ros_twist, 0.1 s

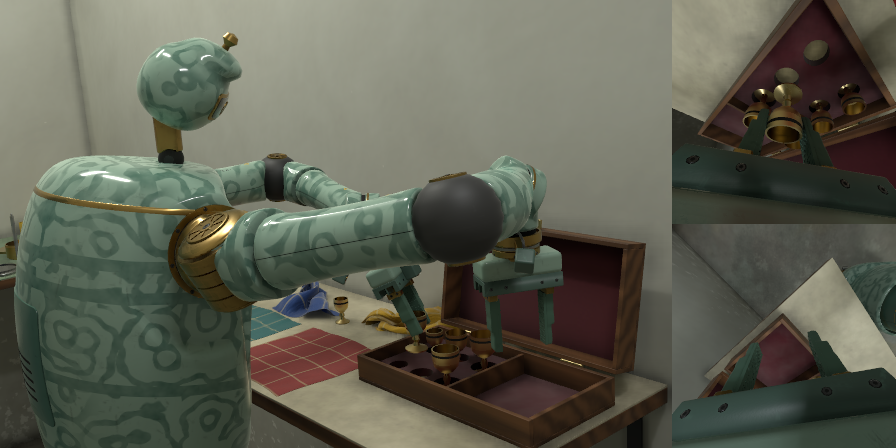R 465 -328 173, 1 -2 -100, -95 32 -2, 60. L 480 -39 113, 28 -31 -91, 76 65 1, 39. Base. Camera -231 -1178 586, 44 87 -21, 88 -46 -8

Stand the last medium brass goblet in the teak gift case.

right_twist: {linear: {x: 0.000, y: 0.000, z: 0.000}, angular: {x: 0.00, y: 0.00, z: 0.00}}
right_gripper: {position: 0.060}
left_twist: {linear: {x: 0.004, y: -0.016, z: -0.082}, angular: {x: -0.03, y: 0.00, z: -0.03}}
left_gripper: {position: 0.034}
cmd_vel: {linear: {x: 0.000, y: 0.000}, angular: {z: 0.00}}
